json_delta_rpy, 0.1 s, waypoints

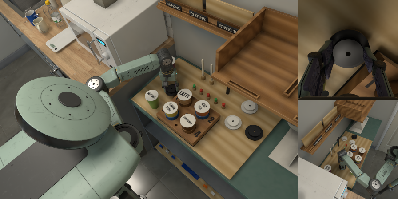R 650 213 54, 0 0 -100, 58 -82 0, 53. Base. Camera 153 -484 1128, 27 55 -79, 72 -66 -21

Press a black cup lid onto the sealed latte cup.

{"arm": {"position": {"x": -5.9, "y": -31.6, "z": 83.7}, "rotation": {"roll": 0.0, "pitch": 0.0, "yaw": -0.2}, "grip": 0.36}, "base": {"forward": -0.7, "left": 0.2, "turn_left": 0.0}}
